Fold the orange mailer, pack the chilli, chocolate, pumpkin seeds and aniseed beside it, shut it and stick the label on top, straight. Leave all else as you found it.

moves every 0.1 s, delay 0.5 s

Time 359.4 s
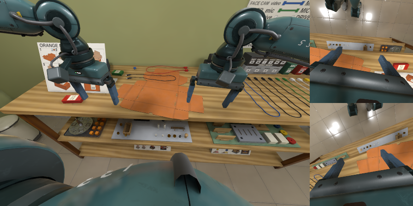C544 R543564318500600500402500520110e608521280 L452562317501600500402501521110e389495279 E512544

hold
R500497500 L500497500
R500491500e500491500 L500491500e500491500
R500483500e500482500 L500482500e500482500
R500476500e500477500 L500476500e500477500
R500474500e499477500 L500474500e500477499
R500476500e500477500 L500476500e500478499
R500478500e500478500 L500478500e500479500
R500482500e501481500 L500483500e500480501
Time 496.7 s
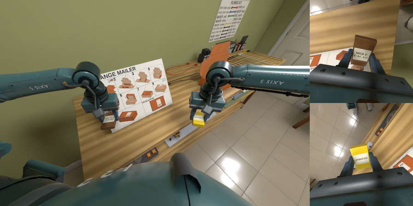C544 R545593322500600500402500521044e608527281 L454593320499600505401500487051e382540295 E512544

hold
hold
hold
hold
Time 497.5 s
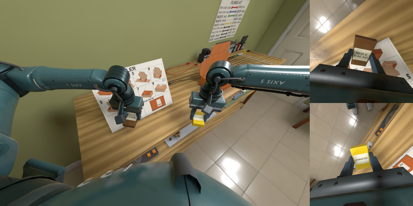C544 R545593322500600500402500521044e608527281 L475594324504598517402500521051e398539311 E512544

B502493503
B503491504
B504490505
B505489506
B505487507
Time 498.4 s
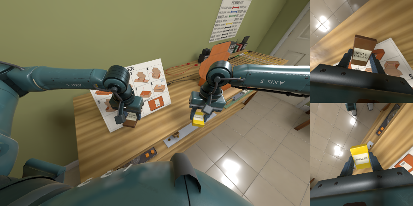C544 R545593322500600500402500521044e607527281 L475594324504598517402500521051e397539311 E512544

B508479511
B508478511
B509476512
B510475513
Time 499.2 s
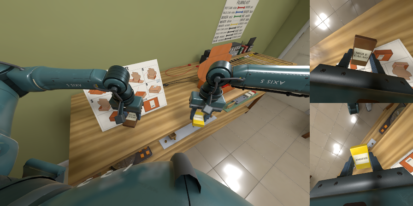C544 R545593322500600500402500521044e608527281 L475594324504598517402500521051e397539311 E512544

B512469516
B512468516
B513467517
B513466517
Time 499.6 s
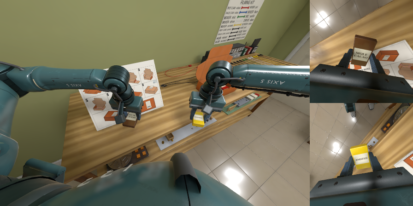C544 R545593322500600500402500521044e606527280 L474594324504598517402500521051e396539311 E512544

B514465518
B514464518
B514463519
B514463519
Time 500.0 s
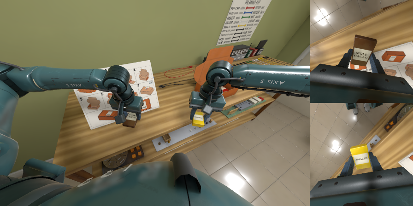C544 R545593322500600500402500521044e606527280 L475594324504598517402500521051e396539311 E512544

B515462520
B516461520
B516461520
B515461520
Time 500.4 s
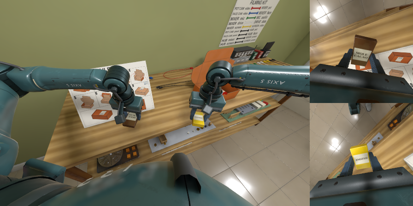C544 R545593322500600500402500521044e606527280 L474594324504598517402500521051e396539311 E512544

B515460520
B516459521
B516459521
B516460521
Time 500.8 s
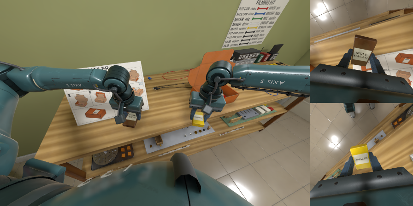C544 R545593322500600500402500521044e606527280 L474594324504598517402500521051e396539311 E512544

B516459521
B516459521
B516459521
B516459521
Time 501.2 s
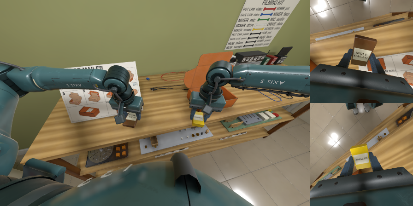C544 R545593322500600500402500521044e606527280 L474594324504598517402500521051e396539311 E512544

R500500500 B516459521
B516460521
B516460520
B516460520
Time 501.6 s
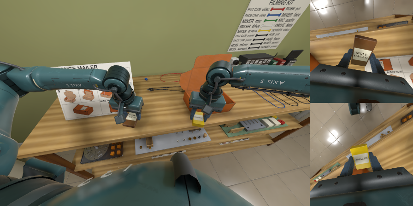C544 R545593322500600500402500521044e606527280 L474594324504598517402500521051e396539311 E512544

B515460520
B515461520
B515462520
B515462520
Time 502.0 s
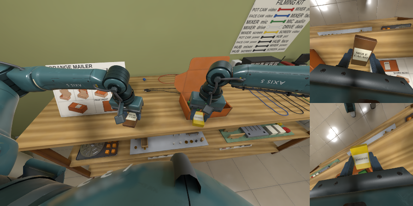C544 R545593322500600500402500521044e606527280 L474594324504598517402500521051e396539311 E512544

B515463519
B514464518
B514465518
B513465518
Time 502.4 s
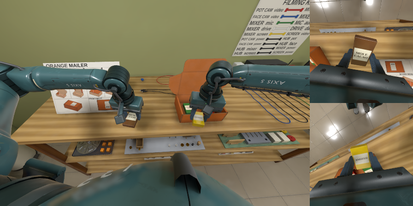C544 R545593322500600500402500521044e606527280 L474594324504598517402500521051e396539311 E512544

B513466518
B513467517
B513468516
B512469515
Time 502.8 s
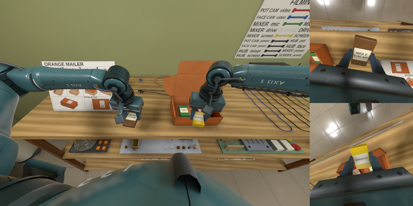C544 R545593322500600500402500521044e606527280 L474594324504598517402500521051e396539311 E512544

B511470515
B511472515
B510473514
B510474513
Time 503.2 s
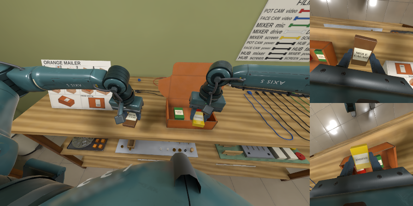C544 R545593322500600500402500521044e606527280 L474594324504598517402500521051e396539311 E512544

B509475513
B509477512
B508478511
B508480510
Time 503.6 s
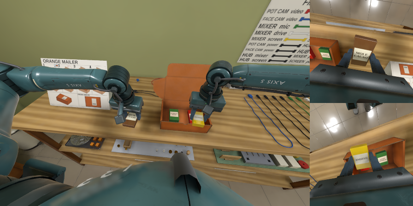C544 R545593322500600500402500521044e606527280 L474594324504598517402500521051e396539311 E512544

B507481510
B507483509
B506484508
B506486507
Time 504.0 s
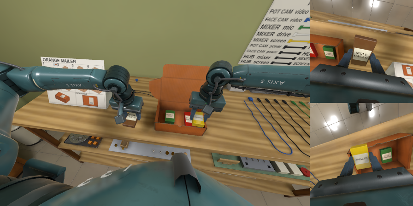C544 R545593322500600500402500521044e608527281 L474594324504598517402500521051e397539310 E512544

B505487507
B504489506
B503491505
B503492504
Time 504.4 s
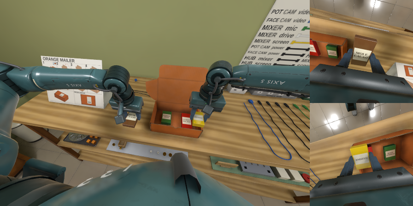C544 R545593322500600500402500521044e607527281 L474594324504598517402500521051e397539311 E512544

B502494503
B502495502
hold
hold
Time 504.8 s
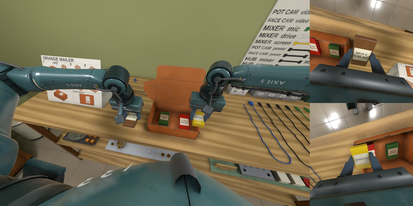C544 R545593322500600500402500521044e608527281 L474594324504598517402500521051e397539310 E512544

hold
hold
hold
hold
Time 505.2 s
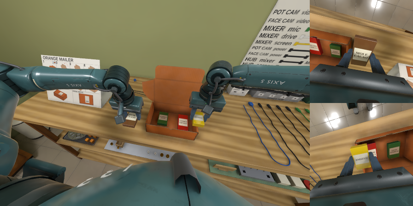C544 R545593322500600500402500521044e608527281 L474594324504598517402500521051e397539310 E512544

R491506520 L519502512501500500500
R482513539 L538504524
R482527540500499500500 L546506529502500500500
R487539529 L546505529503500499500
R493548514501499500500 L546505527504499499500
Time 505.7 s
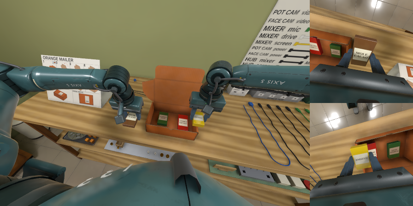C544 R545593322500600500402500521044e608527281 L474594324504598517402500521051e397539310 E512544

R498550504 L545509526504499499500
R500537500 L537522523503500499500
R500519499 L527535517
R500506500 L514546509
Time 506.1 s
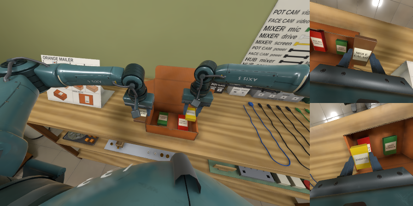C544 R540599334500600499402500520044e599531289 L487595332503598518402500520051e410540318 E512544

R500503500500500500512 L505549503
L500536501
L499519500
L500507499
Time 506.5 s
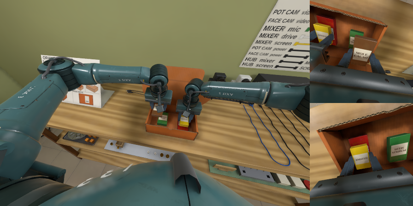C544 R538618338500600499402500519044e594541292 L505601343504597522402499519051e428543324 E512544

L500502499501500500512
hold
hold
hold
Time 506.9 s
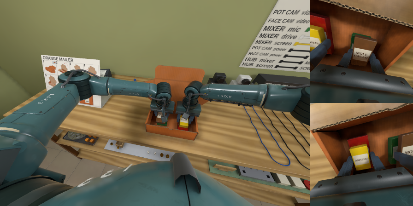C544 R538620338500600500402500519056e594542292 L509619346504597523402500519051e433552324 E512544

hold
hold
hold
hold
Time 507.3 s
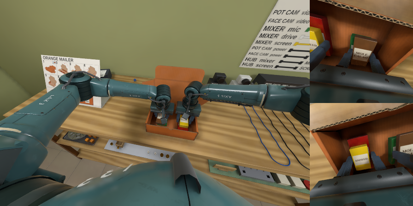C544 R538619338500600500402500519056e594542293 L509620346505597524402500520051e433553324 E512544

hold
hold
R500480500e501486499 Le500500500
R501461500
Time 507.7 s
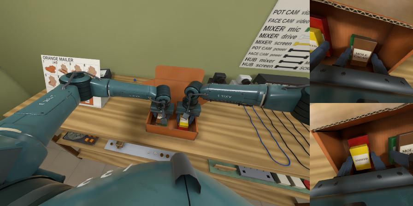C544 R538619338500600500402500519056e594542293 L509620346505597524402500519063e433553324 E512544

R502452500
R506455499500500500460
R518462497500500500460
R531470495500500500460
R540479493499500500460
R543484492499500500464
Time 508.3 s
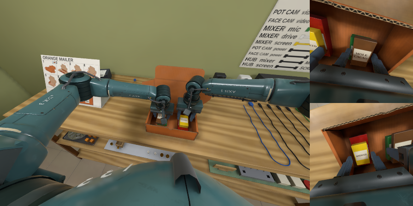C544 R538611338500600500402500519056e595537292 L509620346505597524402500519063e433553324 E512544

R543486491
R544486493500500499500e523494475
R543486500e517493479
R539486509
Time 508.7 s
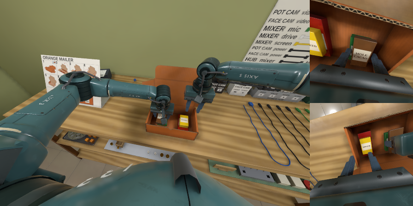C544 R546594337500600501402500519036e602529287 L509620346505597524402500519063e433553324 E512544

R527486524
R514488537
R501490541
R494493537
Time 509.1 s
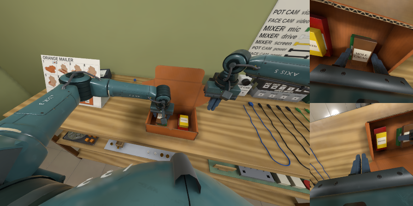C544 R564587333500600500402500519000e613527276 L509620346505597524402500519063e433553324 E512544

R494496522
R497499508
R499500501
hold
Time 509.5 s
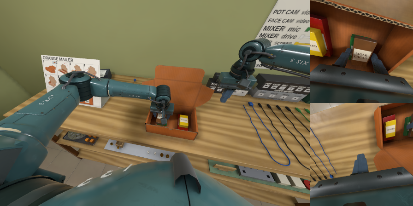C544 R577581343500600500402500519000e612526276 L509620346505597524402500519063e433553324 E512544

hold
L500496500
L500474498
L499449497499500500460
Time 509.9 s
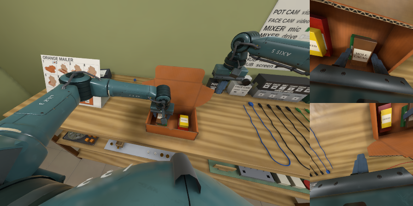C544 R575579352500600500402500519000e605526283 L509620346505597524402500520063e433553324 E512544

L499438495497500500460
L499436494495500501460
L501436495493500502460
L502436496491500502460
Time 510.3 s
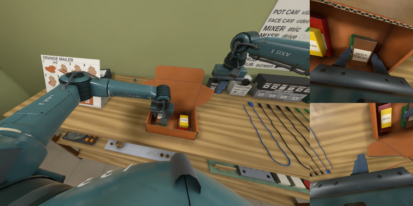C544 R575579352500600500402500519000e605526283 L509620346505597524402500519063e433552324 E512544

L503437498490500502465
L504437499491500502500
L505437501491500502500e518459494
L505439505492500502500e520450489
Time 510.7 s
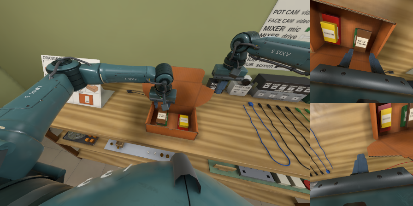C544 R575579352500600500402500519000e605526283 L509592343504598519402500520039e432537325 E512544

L508450520495499501500e525459488
L510466537e533474490
L511490548500500500500e537491494
L510509548e538505497
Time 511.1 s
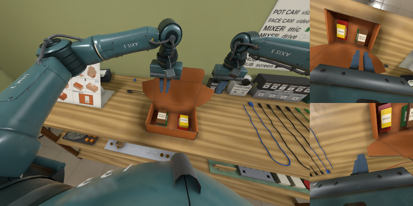C544 R575579352500600500402500519000e605526283 L510568343502600508402500520008e437528325 E512544

L506512531
L501506511
hold
hold
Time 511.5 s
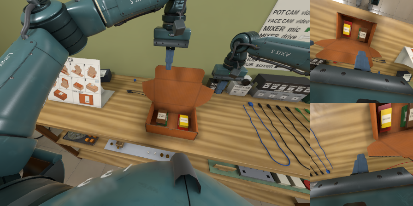C544 R575579353500600500402500519000e605526284 L513546351500600499402500519000e448511320 E512544

hold
hold
L500501501
L500501501
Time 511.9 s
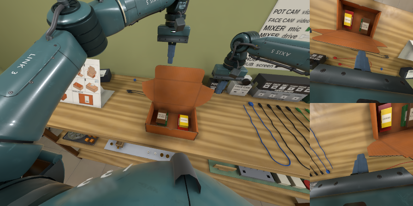C544 R575579352500600500402500519000e605525283 L516549364500600499402500520000e458512319 E512544

hold
hold
hold
L500507500
